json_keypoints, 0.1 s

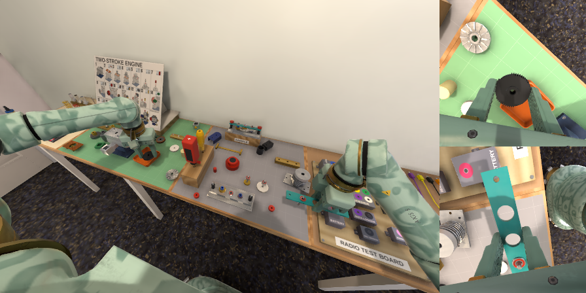R 439 -182 125, 0 1 -100, -100 0 0, 27. L 438 448 105, 0 0 -100, -45 89 0, 45. Base. Head 20 45. Camera 157 28 560, 66 24 -71, 34 -94 0
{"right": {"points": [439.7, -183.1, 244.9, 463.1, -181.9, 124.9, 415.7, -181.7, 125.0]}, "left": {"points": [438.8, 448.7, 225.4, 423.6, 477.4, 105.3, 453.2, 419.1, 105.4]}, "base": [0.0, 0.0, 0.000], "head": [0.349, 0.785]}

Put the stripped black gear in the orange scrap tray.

{"right": {"points": [439.8, -183.2, 245.1, 449.4, -181.9, 125.0, 429.4, -181.9, 125.1]}, "left": {"points": [463.7, 494.2, 219.3, 448.1, 518.1, 99.5, 478.7, 471.9, 99.1]}, "base": [-0.1, 0.1, 0.000]}
